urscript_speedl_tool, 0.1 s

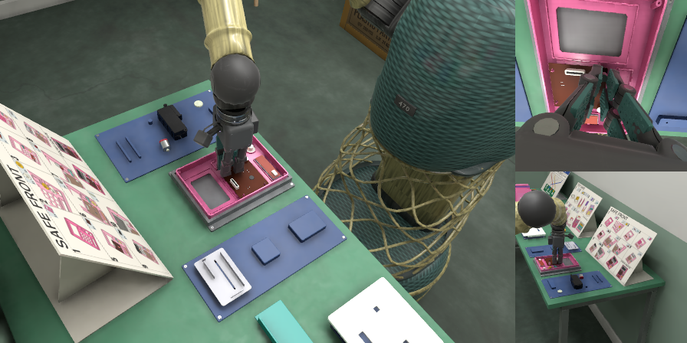R 6 760 626, 0 100 0, -41 0 91, 10. Camera 799, 7 78 62, 100 -8 0

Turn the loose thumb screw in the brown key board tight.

speedl(in_tool([0.000, -0.001, 0.000, 0.00, 0.02, 0.46]), a=5)
rq_move(240)
